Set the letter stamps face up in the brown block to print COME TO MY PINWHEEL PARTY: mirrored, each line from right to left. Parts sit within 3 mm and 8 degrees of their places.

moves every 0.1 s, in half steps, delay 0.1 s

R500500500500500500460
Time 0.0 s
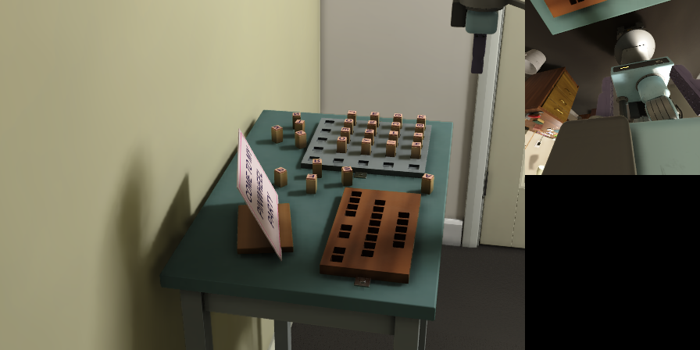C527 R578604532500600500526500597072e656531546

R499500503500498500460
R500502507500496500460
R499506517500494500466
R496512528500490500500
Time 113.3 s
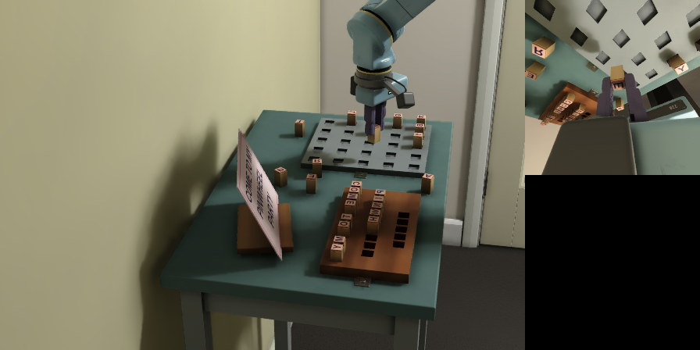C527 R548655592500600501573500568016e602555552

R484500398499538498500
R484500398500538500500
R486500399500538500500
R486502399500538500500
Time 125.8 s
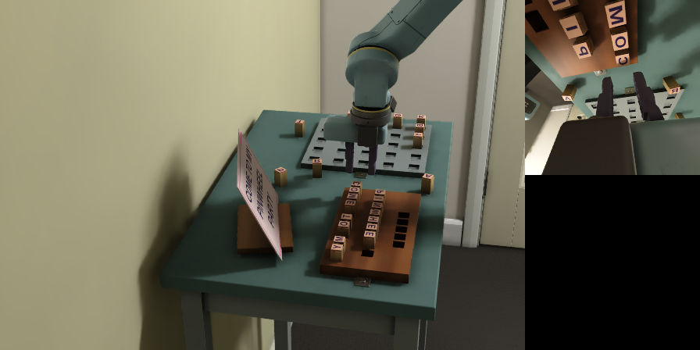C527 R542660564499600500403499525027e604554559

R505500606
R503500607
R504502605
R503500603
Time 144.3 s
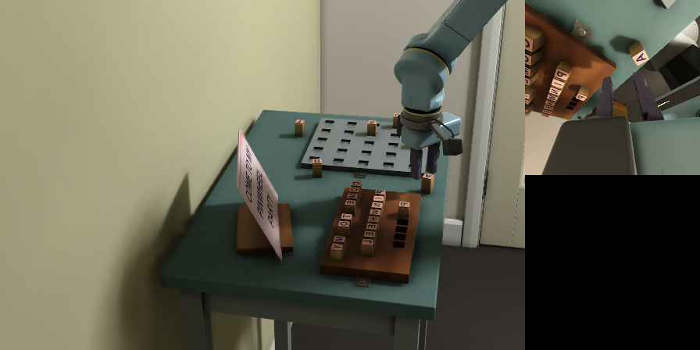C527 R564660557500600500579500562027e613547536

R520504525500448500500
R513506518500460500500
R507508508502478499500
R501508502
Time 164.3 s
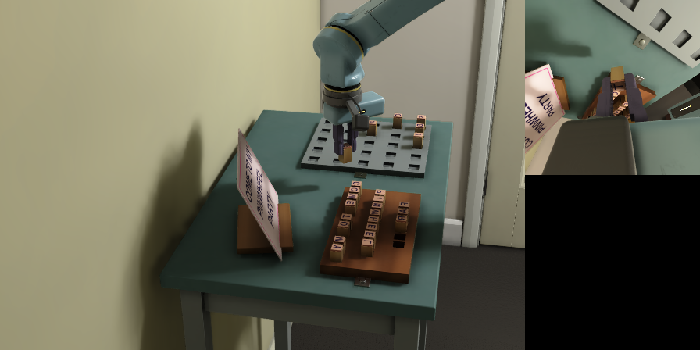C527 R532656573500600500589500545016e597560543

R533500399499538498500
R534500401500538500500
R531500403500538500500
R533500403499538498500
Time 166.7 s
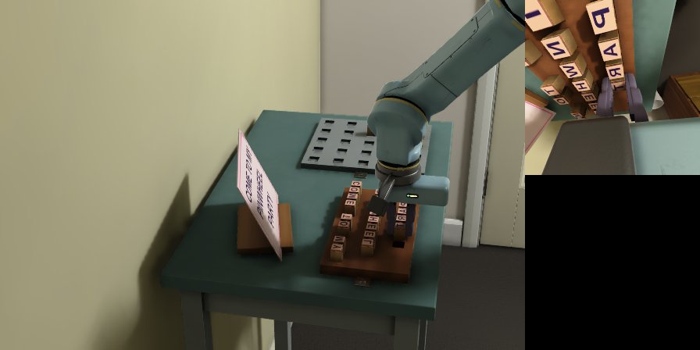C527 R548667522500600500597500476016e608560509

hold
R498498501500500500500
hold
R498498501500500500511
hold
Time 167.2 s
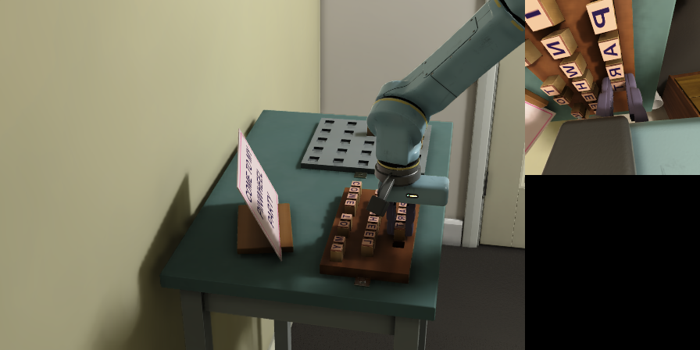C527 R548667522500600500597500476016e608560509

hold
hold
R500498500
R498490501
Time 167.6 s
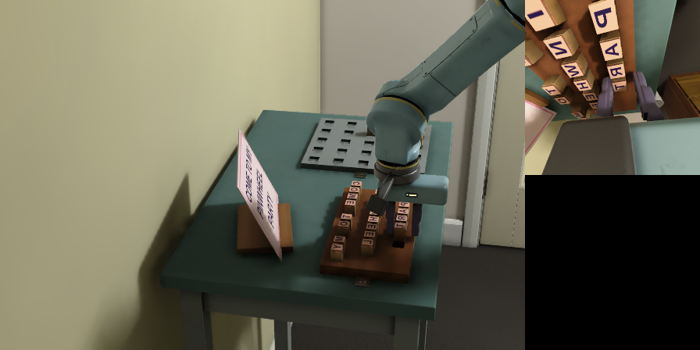C527 R548666522500600500597500476027e608560509

R497480502
R498472504
R502472511
R506480526
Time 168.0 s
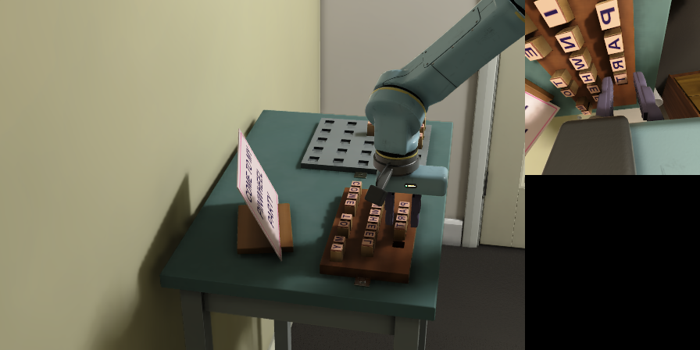C527 R548662523500600500597500476027e609559510

R513492546
R517500567
R520500581
R525500592
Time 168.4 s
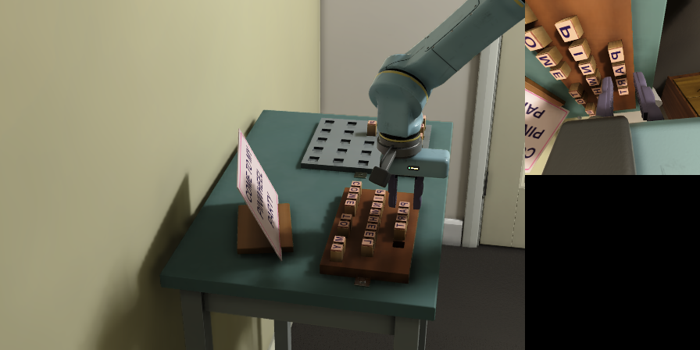C527 R551660534500600500597500476027e610555515

R527500600
R526500603
R526500603
R527500605
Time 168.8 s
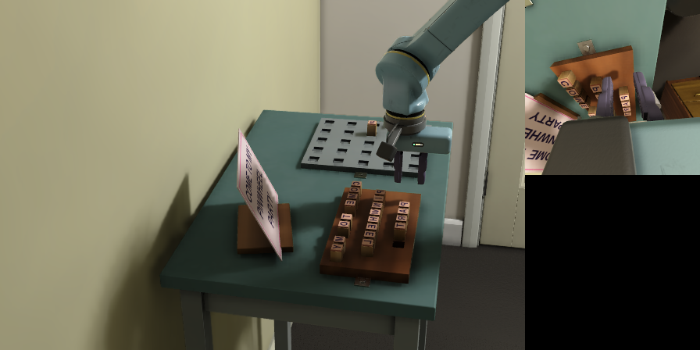C527 R556660553500600500597500476027e609552527

R526502603
R525500601
R525500601
R525500601
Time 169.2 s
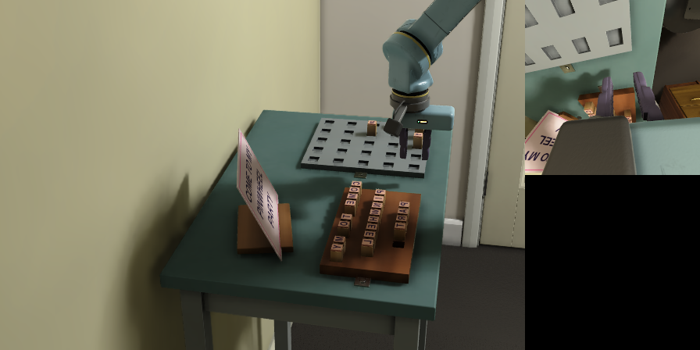C527 R562660575500600500597500476027e607551540

R524500600
R523500589
R520500577
R516500558
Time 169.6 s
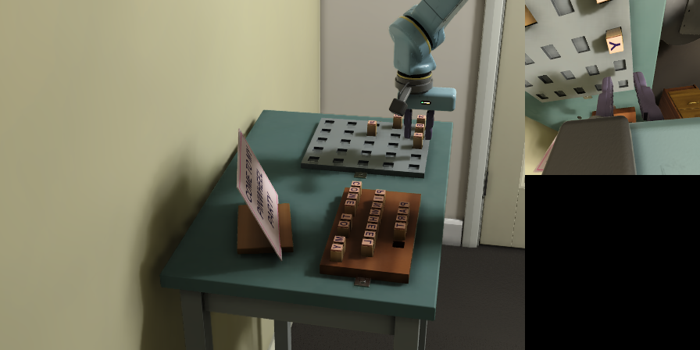C527 R568660599500600500597500476027e606552553

R512502539
R506502522
R501502509
hold
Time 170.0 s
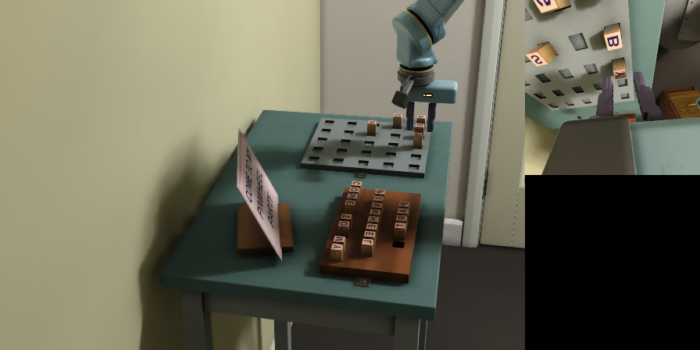C527 R570660606500600500597500476027e606552559

hold
hold
R500512500
R500524500
R502526499
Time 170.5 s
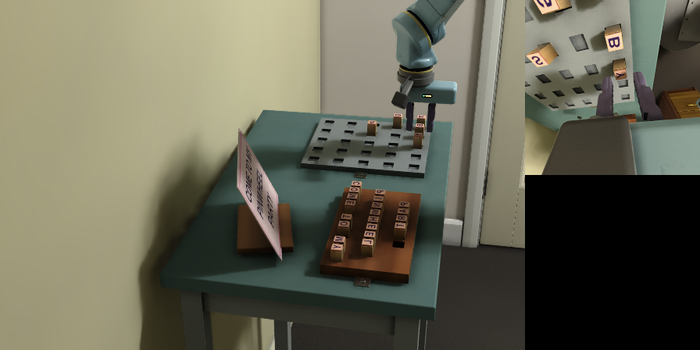C527 R570661606500600500597500476027e605553559

R503522498500502500484
R503514498
R502506499
hold
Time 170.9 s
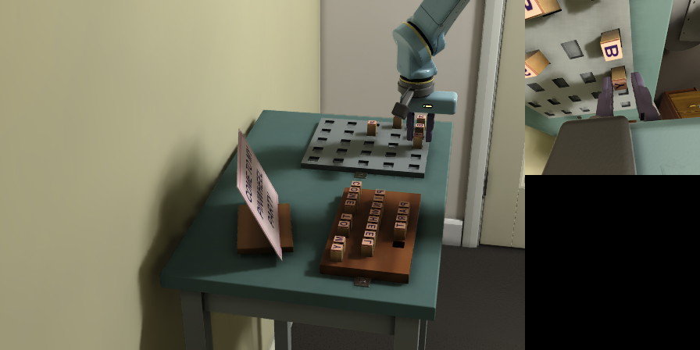C527 R570666606500600500597500475020e603555560

hold
hold
hold
R500486500500500500490
R502470499
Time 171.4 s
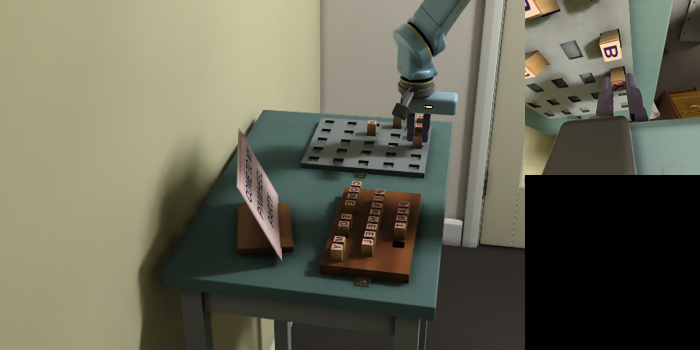C527 R570666606500600500597500475016e603555560

R499460494
R495460484
R491466466
R486474445
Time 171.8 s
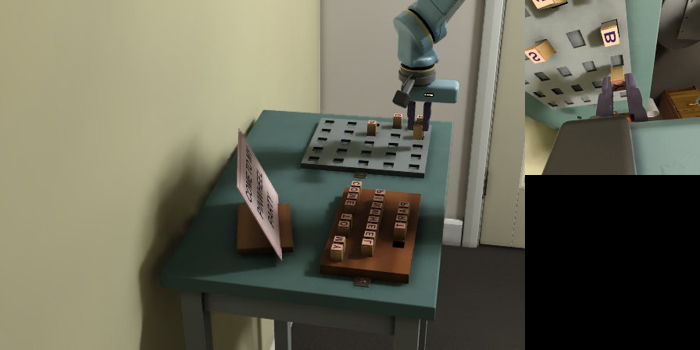C527 R570659604500600500597500475016e607551557

R479486422
R477498407
R476500400
R474500397
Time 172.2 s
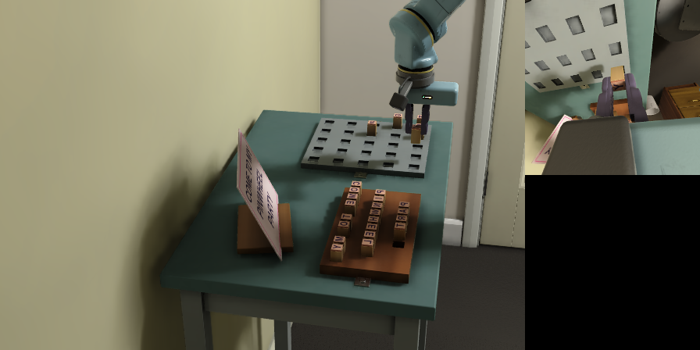C527 R566655589500600500597500475016e610549547

R473500395
R474500397
R474500397
R473500395e503510438
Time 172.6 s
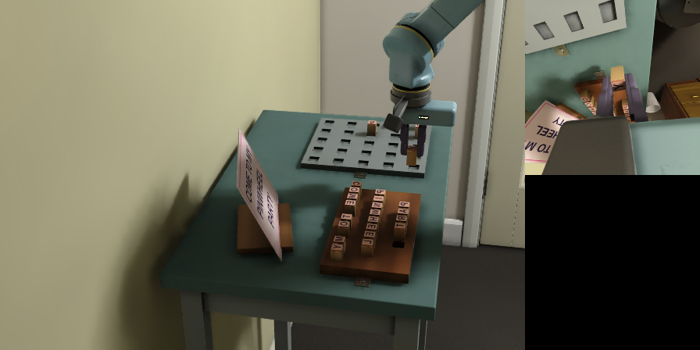C527 R560655566500600500597500475016e612548535

R472500398
R473500395
R474500397
R474500397
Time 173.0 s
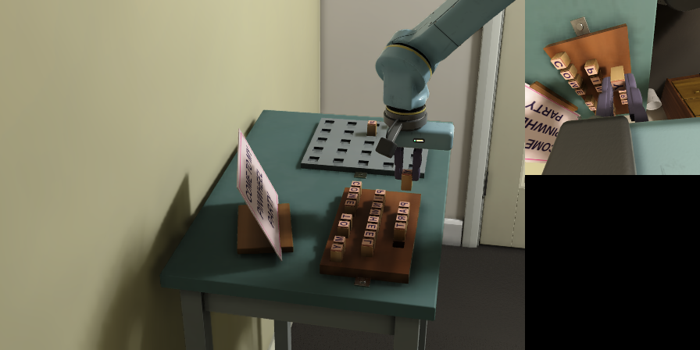C527 R554655544500600500597500475016e612551522

R476502405
R478500416
R483502433
R489506453
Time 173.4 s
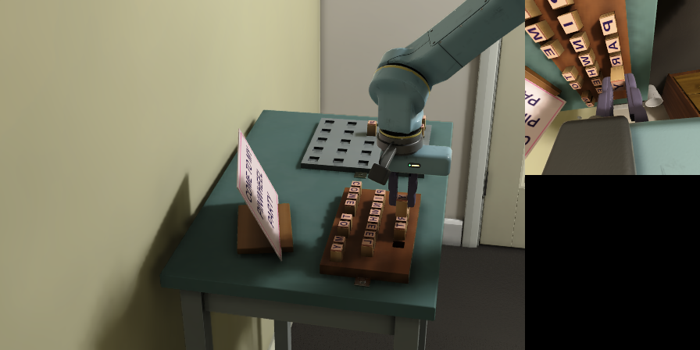C527 R548655523500600500597500475016e613555511

R493508476
R497508490
R499506498
R500502500
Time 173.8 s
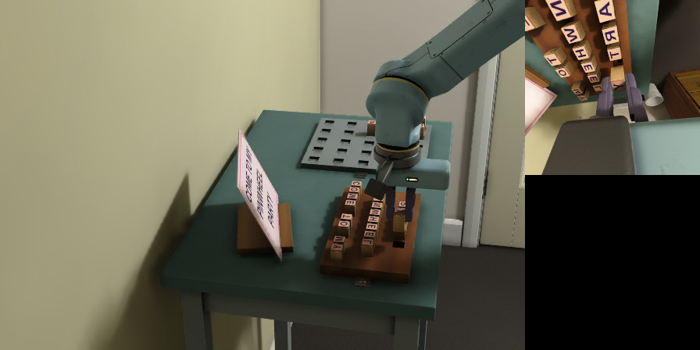C527 R547657516500600500597500475016e612557508

hold
hold
R500516500
R500530500
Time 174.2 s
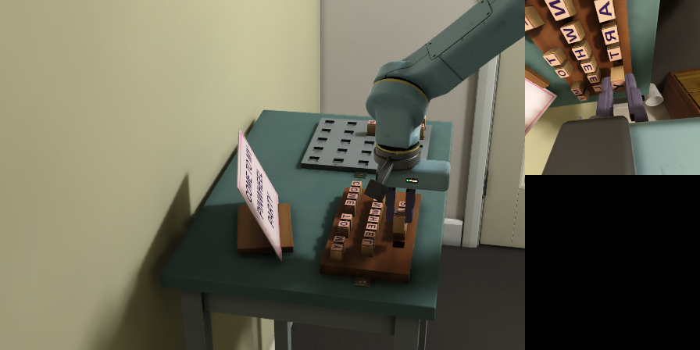C527 R547657516500600500597500475016e612557508

R500530500
R501522502
R500518500
R500520500
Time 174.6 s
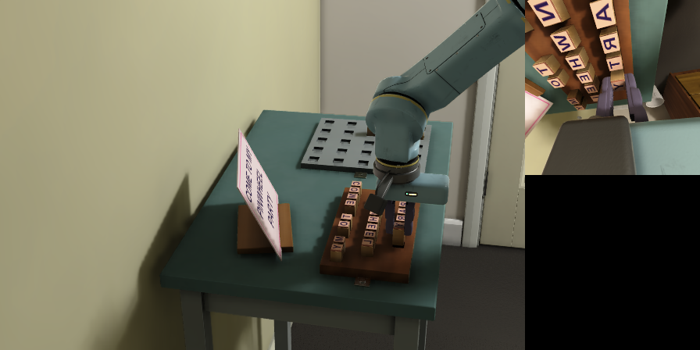C527 R547663516500600500597500475016e610560507

R502528499
R500534500
R500518500
R498500501
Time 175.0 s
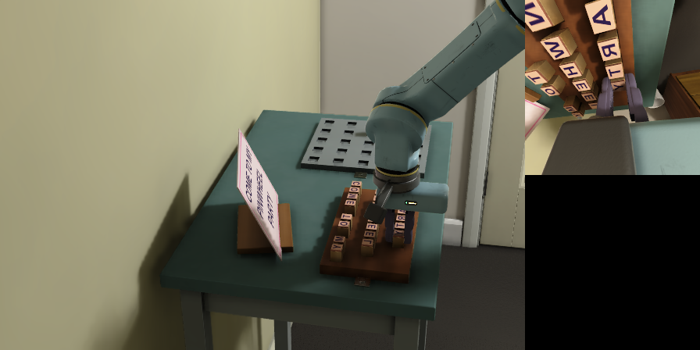C527 R547667516500600500597500475016e608561506

R498498501
hold
R498498501500500500500
hold
R498498501500500500510
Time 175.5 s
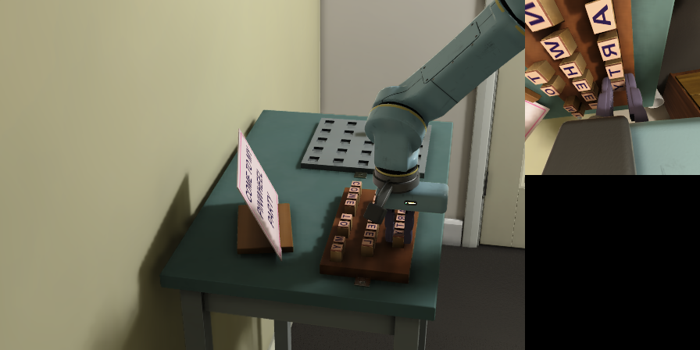C527 R547667516500600500597500475016e608561507

R498498501500500500508
hold
hold
R501498497
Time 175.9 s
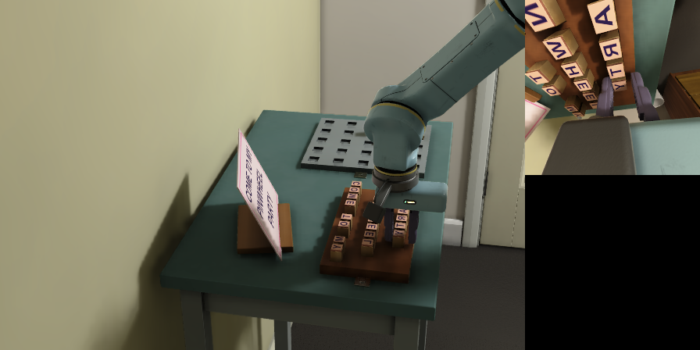C527 R547666516500600500597499475024e608561507

R500490496
R499480494
R499466487
R504452479
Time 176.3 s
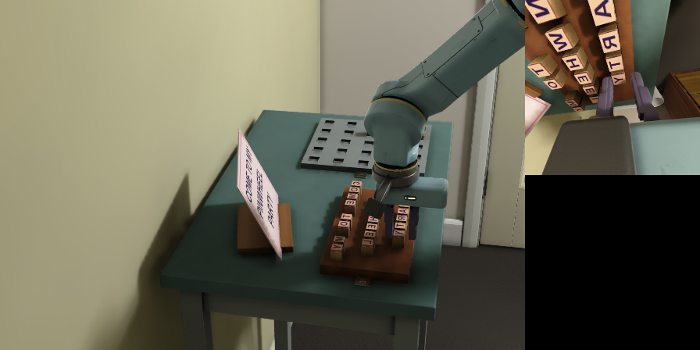C527 R546663515500600500597500475024e609560507

R507442473
R507434465501500502526
R506432466
R508432470
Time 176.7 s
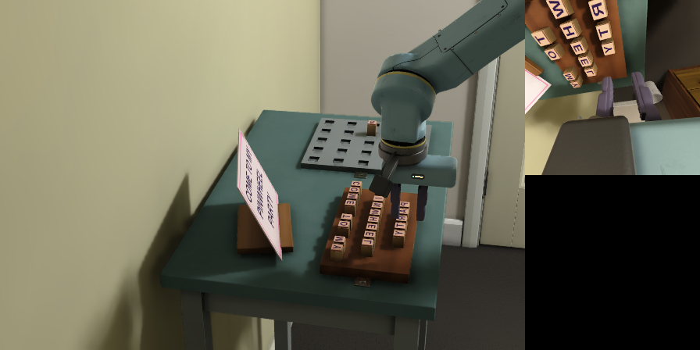C527 R547652510500600500597500475026e616556506

R506440478
R504452484
R499466491
R501480497
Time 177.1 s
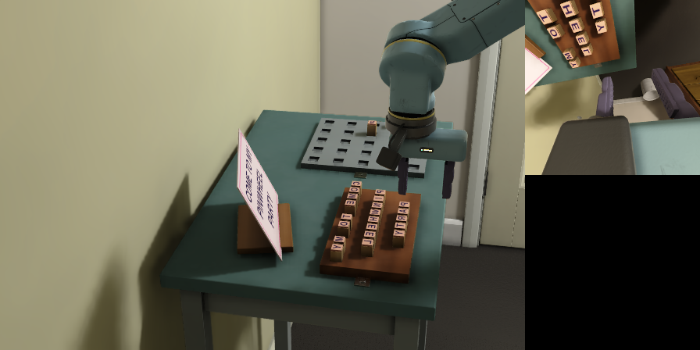C527 R549639504500600500597500475050e622551507

hold
R500498500
hold
hold
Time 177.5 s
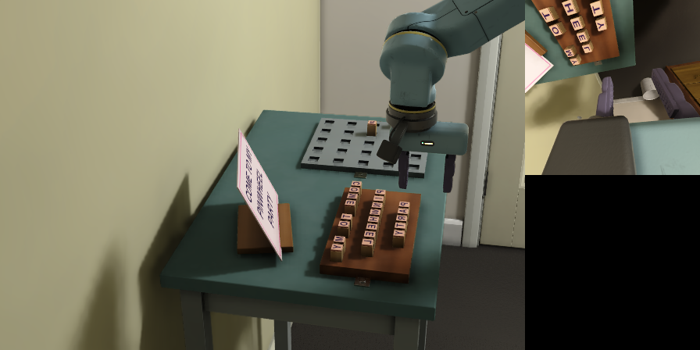C527 R549636504500600500597500475050e623550507

hold
hold
hold
hold
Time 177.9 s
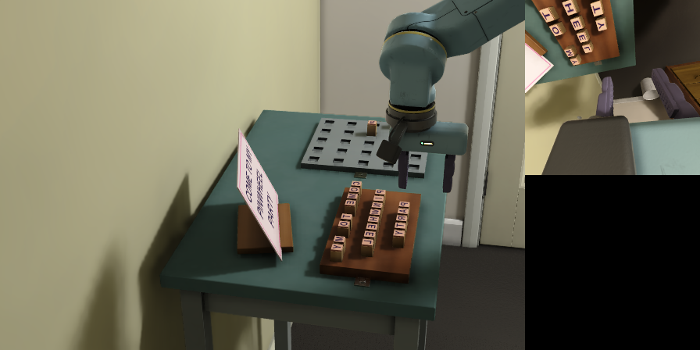C527 R549636504500600500597500475050e623550507

hold
hold
hold
hold
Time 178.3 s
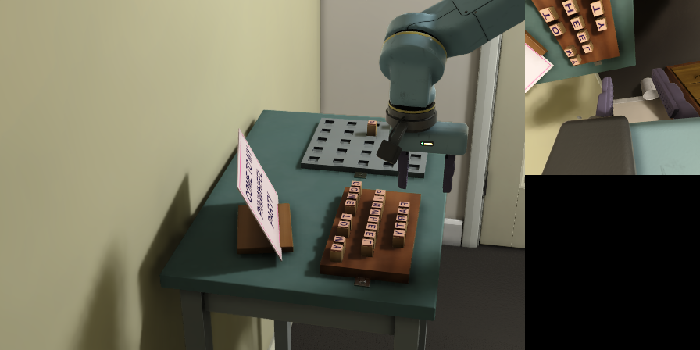C527 R549636504500600500597500475050e623550507

done
